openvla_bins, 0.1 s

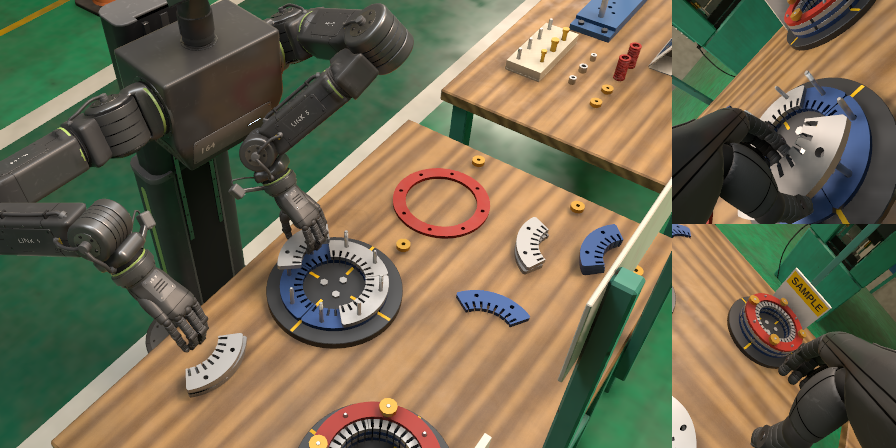R -236 155 1147, 1 69 72, 88 34 -34, 54, tips 13 6 105, 18 73 106, 3 72 106, -11 73 102, -24 75 92. L -70 34 1457, 1 69 73, -77 -46 44, 41, tips 13 -12 105, 18 -65 105, 3 -66 106, -10 -68 102, -23 -60 92. Base. Camera 1172, -1 -69 -72

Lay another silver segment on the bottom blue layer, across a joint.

128 128 128 128 128 128 170 128 128 128 128 128 128 128 128 128 128 128 128 128 128 128 128 129 129 128 128 128 82 128 128 128 128 128 128 128 128 128 128 128 128 128 128 128 128 128 128
